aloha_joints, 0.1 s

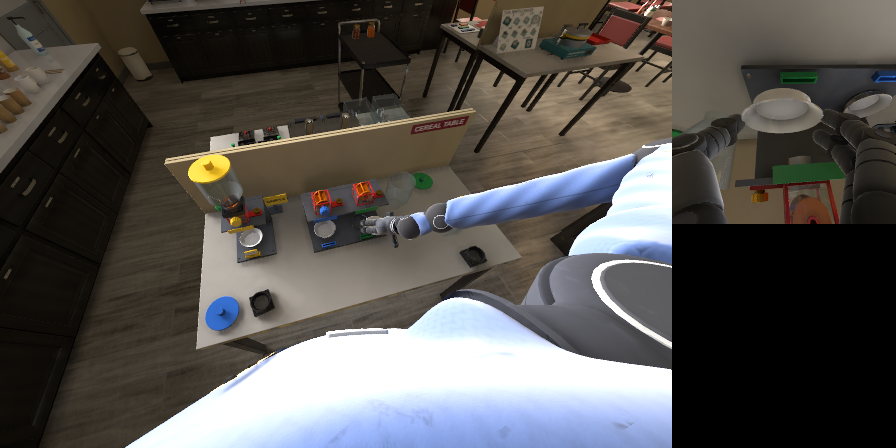R joints 67 69 -117 126 -3 -51 16, 603 -333 119, 62 8 -78, 1 99 10, 95, tips 0 -63 176, 15 57 178, -15 52 178. Torso joints 865. Base. Head -15 56. Camera 123 -27 928, 54 -14 -83, -26 -97 0
[1.165, 1.204, -2.045, 2.206, -0.056, -0.883, 0.279, 0.62, 0.000, -0.063, 0.176, 0.015, 0.057, 0.178, -0.015, 0.052, 0.178, 0.865, 0.000, 0.000, 0.000, -0.260, 0.977]

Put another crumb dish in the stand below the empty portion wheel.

[1.084, 1.097, -2.083, 2.168, 0.234, -1.019, 0.134, 0.52, 0.000, -0.061, 0.176, 0.015, 0.052, 0.178, -0.015, 0.052, 0.178, 0.866, 0.000, 0.000, 0.000, -0.260, 0.977]
